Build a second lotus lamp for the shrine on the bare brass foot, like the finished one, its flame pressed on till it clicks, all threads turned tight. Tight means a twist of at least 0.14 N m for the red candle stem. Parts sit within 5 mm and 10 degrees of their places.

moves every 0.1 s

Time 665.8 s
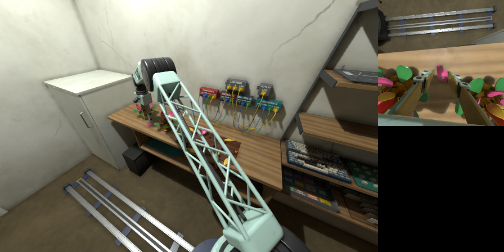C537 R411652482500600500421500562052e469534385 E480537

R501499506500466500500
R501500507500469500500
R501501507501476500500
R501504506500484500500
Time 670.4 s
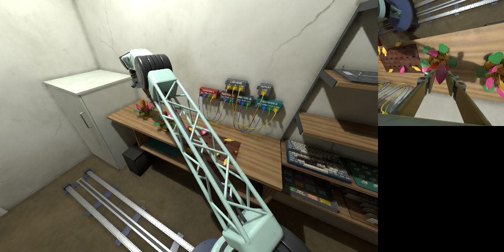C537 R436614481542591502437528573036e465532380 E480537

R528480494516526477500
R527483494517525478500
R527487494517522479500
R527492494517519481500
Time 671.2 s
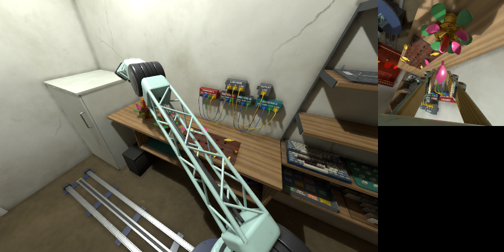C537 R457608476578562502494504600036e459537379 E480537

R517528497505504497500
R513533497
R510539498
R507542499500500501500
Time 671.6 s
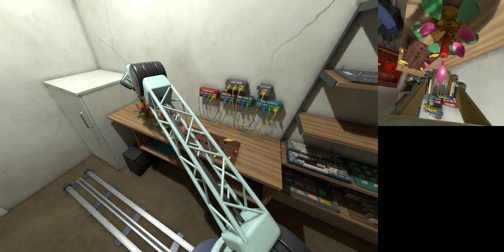C537 R463621475581559502498500600036e460537380 E480537

R504541500
R502535500
R501525500
R500515500
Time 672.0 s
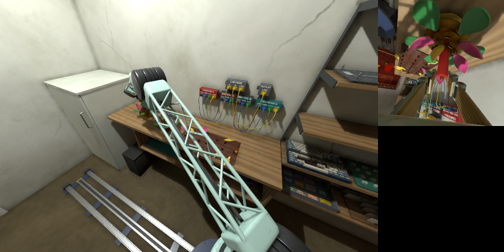C537 R465635475581559502498500600036e459543382 E480537

R500508500
R500504500
hold
hold
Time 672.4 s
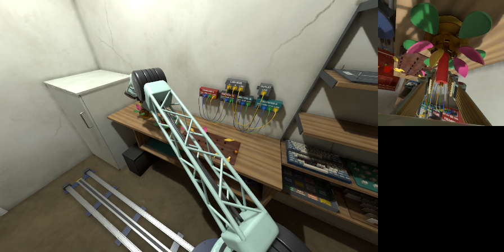C537 R465638475580560502498500600036e459543383 E480537

R500500500
hold
hold
hold
R500500500499500499500
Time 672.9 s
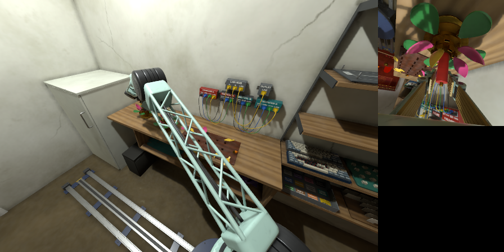C537 R465638475580560502498500600036e459543383 E480537

R500501499497501499500
R500502499497501498500
R501503500
R500504500
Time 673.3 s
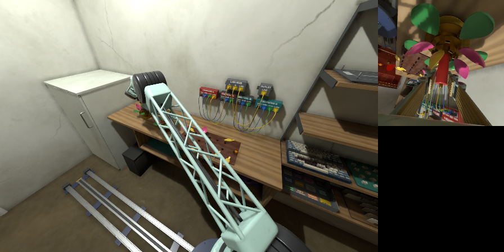C537 R465638475581559499499503600036e459547384 E480537

R500505500500500500500
R500505500
R500504500
R500504500
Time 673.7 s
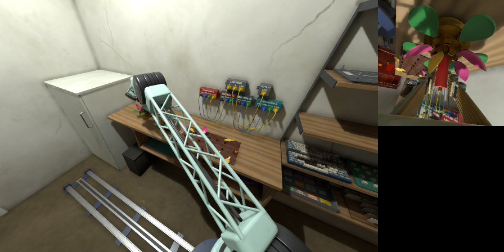C537 R465640475581559499499503600036e458548384 E480537

R500505500
R500505500
R500504500
R500503500
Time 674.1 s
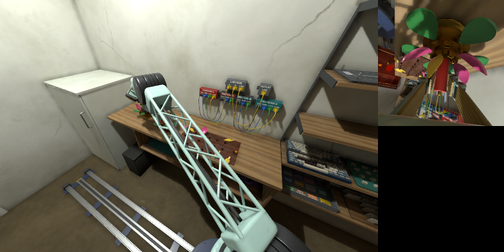C537 R465642475581559499499503600036e458549385 E480537

hold
hold
hold
R500500500500500500514
hold
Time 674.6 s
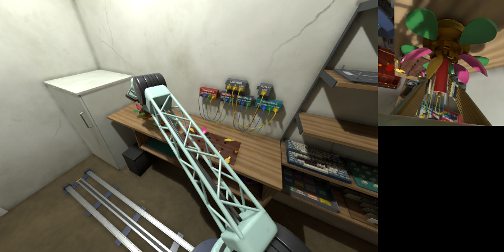C537 R465643475581559499499503600038e458549385 E480537

hold
hold
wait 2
R495496500
R491493500
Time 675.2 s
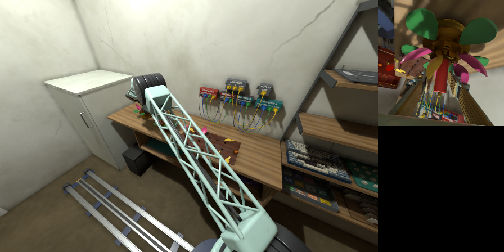C537 R464642475581559499499503600050e458549384 E480537

R490488499
R493484500500500501500
R494471500501500503500
R494459500503500507500
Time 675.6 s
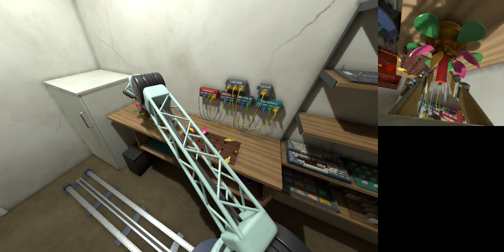C537 R461635475580560500499502600050e457547383 E480537

R497453500506501511500
R502455501507502515460
R509465502507503515460
R515476503507504514460
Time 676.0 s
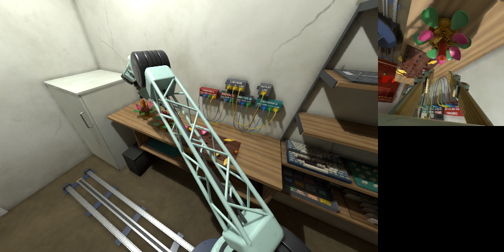C536 R461617475569572504501493600043e466525377 E480537

R520491504508504514460
R525500504508506515471
R531509504510509519500
R534518505512512523500
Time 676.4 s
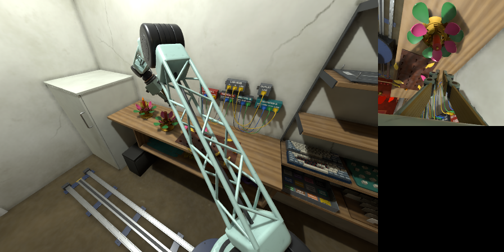C537 R471617477554584509513482598010e481507372 E480537

R538522503514516526500
R537524503513519528500
R537526504511522529500
R536526504510523529500
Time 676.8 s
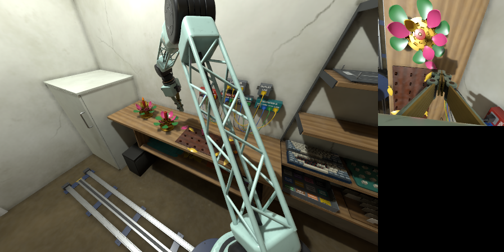C537 R486627478525596515545474586000e502491368 E480537

R534528504508524528500
R532530504505524527500
R526535506503522523500
R519539506501519519500
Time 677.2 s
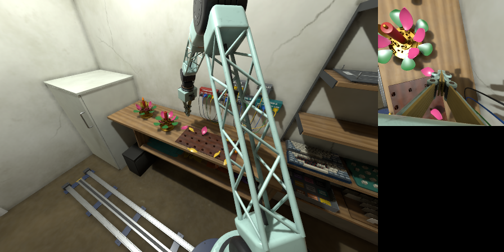C537 R499639480497598521577489563000e521487369 E480537

R510539506500513513500
R506536505500507508500
R500526504
R500517502501501501500
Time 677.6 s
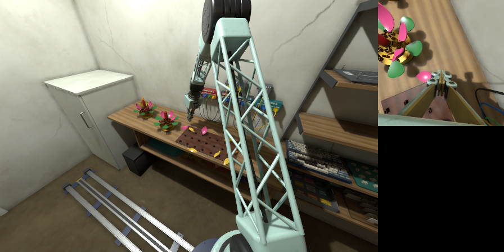C537 R502654482487597522585500552000e526493376 E480537

R498508501
R499505500
hold
R500501500
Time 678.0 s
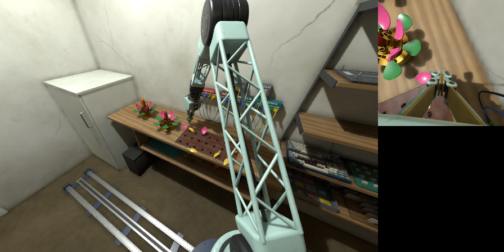C537 R502656482487597522586500552000e526494377 E480537

hold
hold
hold
R500501500
R500504500
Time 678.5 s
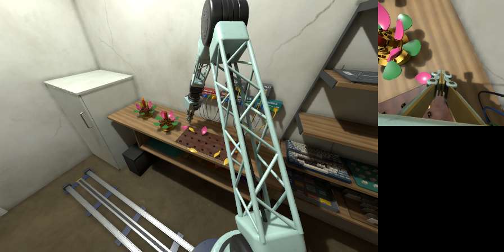C537 R502656482487597522586500552000e526495377 E480537

R499506501
R499506501
R499505501
R499505501
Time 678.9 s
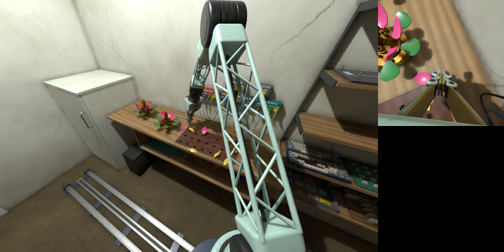C537 R501659483487597522585500552000e526496379 E480537

R499506502
R499506502
R500506501
R500506500
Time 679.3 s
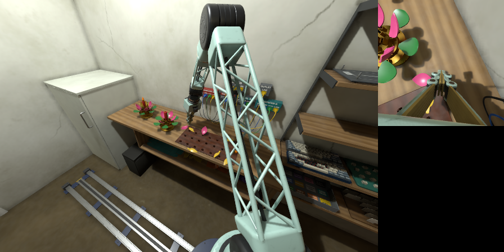C537 R501661483487597522585500552000e525498380 E480537

R500506500
R500505500
R500504500
R500503500
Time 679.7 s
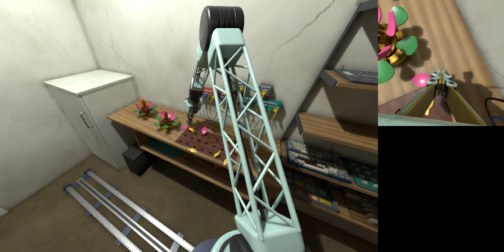C537 R501663483487597522585500552000e525499381 E480537

hold
R498501499
R497500498
R496500497
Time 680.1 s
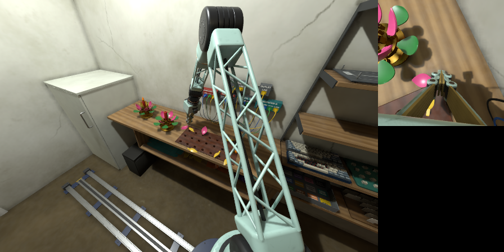C537 R500664483487597522585500552000e525499381 E480537

R495500497
R495500497
R495500497499500500500
R495500497
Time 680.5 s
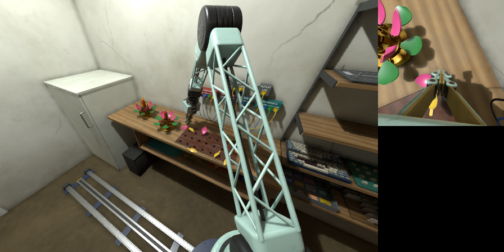C537 R498663481487597522586500552000e523498380 E480537

R494500497
R494500497
R495500497
R495500497
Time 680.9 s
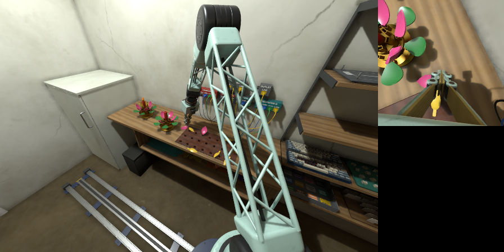C537 R496664480487597522586500552000e522498380 E480537

R495500497
R494500497
R495500497
R495500497
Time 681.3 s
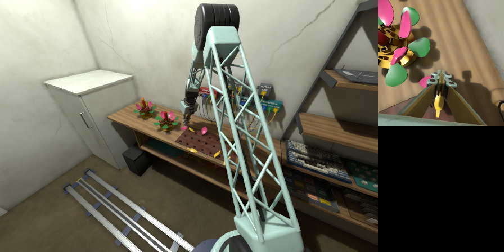C537 R494664479487597522586500552000e521498379 E480537

R495499497
R495500497
R495500496
R495500497
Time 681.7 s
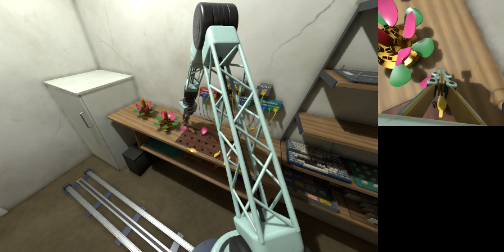C537 R492664477487597522586500552000e519497378 E480537

R495500497
hold
hold
hold
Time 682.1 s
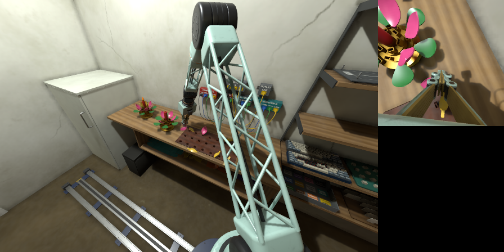C537 R491664477487597522586500552000e519497378 E480537

R501498501
R502496501
R502492501
R502489499500500500540
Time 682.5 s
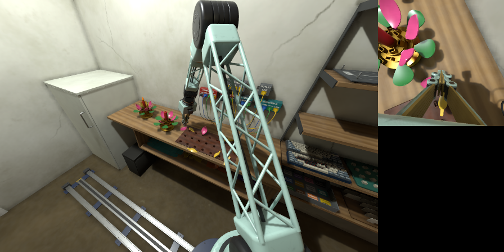C537 R491661477487597522586500552000e519496378 E480537

R502485498500500500540
R502482497500500500540
R502481496500500500540
R502481496500500500528
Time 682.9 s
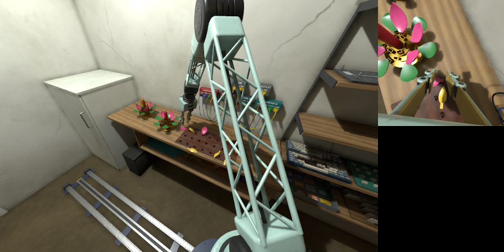C537 R492654476487597522586500552044e520492374 E480537

R502484497
R501488498
R501493499
R500496500
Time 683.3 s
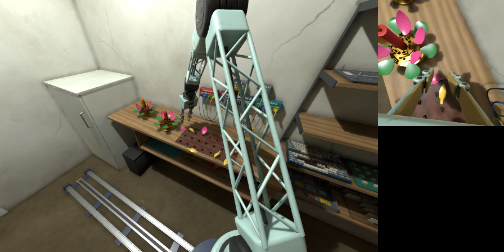C537 R493650475487597522586500552050e521489371 E480537

hold
hold
hold
R500494499500499500500
R498488497499497499460
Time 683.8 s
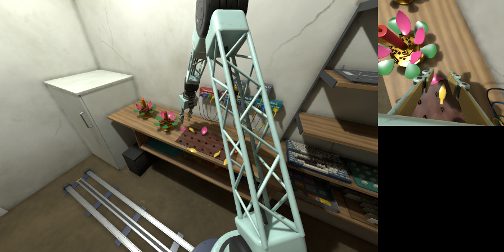C537 R492649475487597522585500552050e521488370 E480537

R495482490497492497460
R490484483495486495460
R485488474492479492500
R482494468491475490462
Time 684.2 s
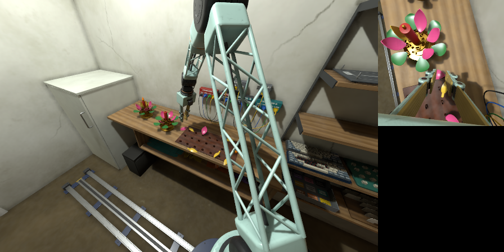C536 R489642469489598514574498567024e519485367 E480537

R482503470491476491500
R485509473492479492500
R490517482493486494500
R494522489495491496500
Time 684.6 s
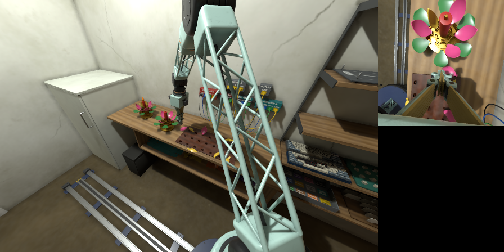C537 R483644458498600503552499585000e511488367 E480537

R498526496
R499525498
R500519499
R500513500
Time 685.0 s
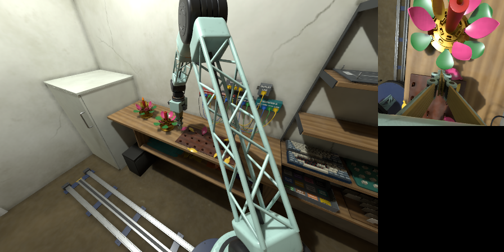C537 R482655456500600500548500588000e509493372 E480537

R500506500
R500503500
R500501500
hold
hold
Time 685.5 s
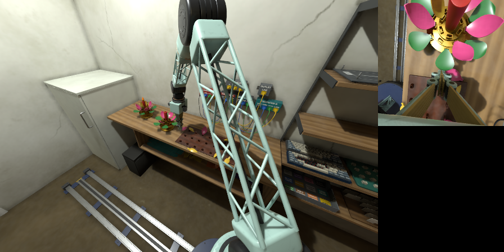C537 R482657457500600500548500588000e508494372 E480537

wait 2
R500501500
R500504500
R500506500
R500507500
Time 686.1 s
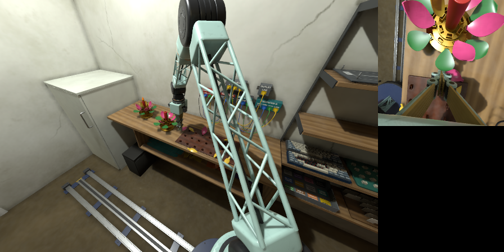C537 R482659457500600500548500588000e508494373 E480537

R500506500
R500506500
R500506500
R500506500
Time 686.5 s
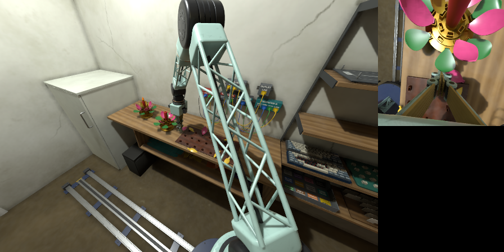C537 R482661457500600500548500588000e508496374 E480537

R500506500
R500506500
R500506500
R500505500
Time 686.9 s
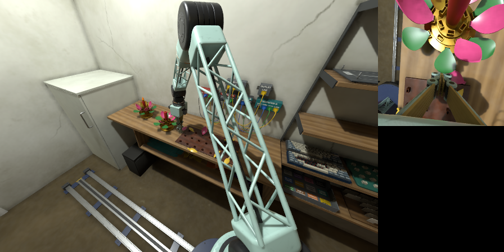C537 R482663457500600500548500588000e508497375 E480537

R500503500
R500502500
hold
R501501501
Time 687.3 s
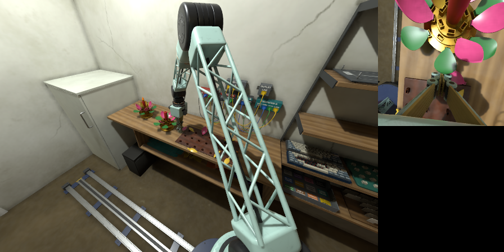C537 R482664457500600500548500588000e507498376 E480537

R501500502
R502500504
R503500505
R503501506
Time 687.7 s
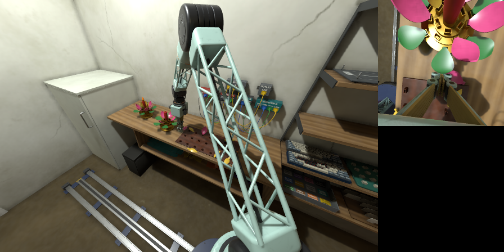C537 R483664458500600500548500588000e508498376 E480537

R503501505
R503500505
R503499506
R503500506
